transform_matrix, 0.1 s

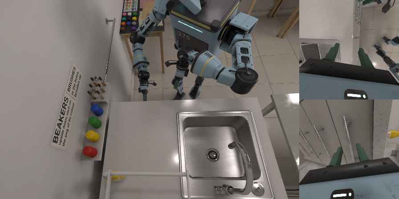R 545 -63 821, 68 60 -42, 31 28 91, 43. L 399 117 1079, 36 2 -93, -84 -42 -34, 60. Base. Camera 861 427 1975, -27 -37 -89, -65 75 -11
right matrix: -0.664 0.314 0.679 0.545 0.747 0.283 0.601 -0.063 -0.003 0.907 -0.422 0.821; gripper: 0.043
left matrix: 0.397 -0.842 0.364 0.399 -0.908 -0.418 0.024 0.117 0.132 -0.340 -0.931 1.079; gripper: 0.060
base: 0.000 0.000 0.000

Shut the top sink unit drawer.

right matrix: -0.666 0.313 0.677 0.527 0.746 0.280 0.604 -0.079 -0.001 0.908 -0.420 0.831; gripper: 0.066
left matrix: 0.397 -0.842 0.364 0.399 -0.908 -0.418 0.025 0.117 0.131 -0.341 -0.931 1.079
